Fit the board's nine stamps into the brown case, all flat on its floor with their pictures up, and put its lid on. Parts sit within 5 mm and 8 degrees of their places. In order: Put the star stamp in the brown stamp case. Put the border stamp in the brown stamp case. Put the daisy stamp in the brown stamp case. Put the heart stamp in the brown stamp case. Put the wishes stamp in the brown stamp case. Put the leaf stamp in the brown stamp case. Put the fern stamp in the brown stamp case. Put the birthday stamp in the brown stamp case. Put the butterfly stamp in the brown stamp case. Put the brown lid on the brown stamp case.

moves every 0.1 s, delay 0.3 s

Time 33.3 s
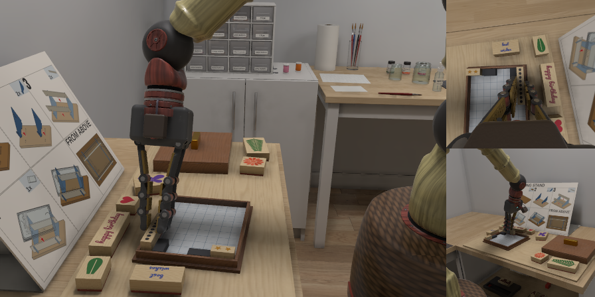C521 R475594409494593463401500515017e562465436

hold
R501500501
hold
hold
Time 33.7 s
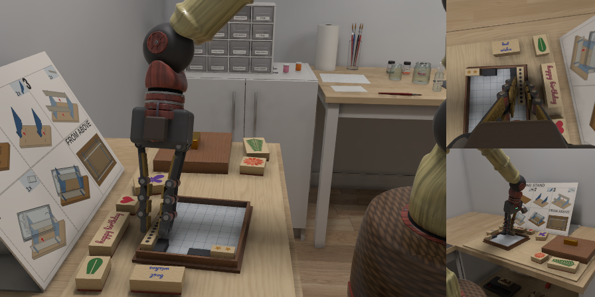C521 R475594409494593463401500515023e562465436

hold
R501495501
R501490501
R502484503500501500500
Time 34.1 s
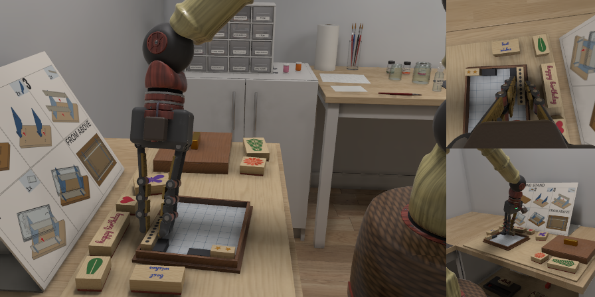C521 R475594409494593463401499515023e562465436

R505481506500503500540
R509481513500508500540
R513484520500512500540
R517490527500516500540
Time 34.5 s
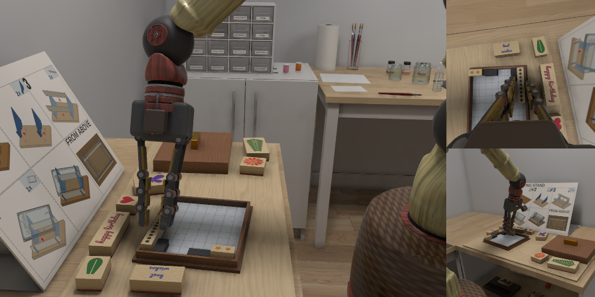C521 R475591409494593463401500516024e563464436

R519495530500519500540
R520498532500520499540
R520499532500520499540
R520499532501520499540
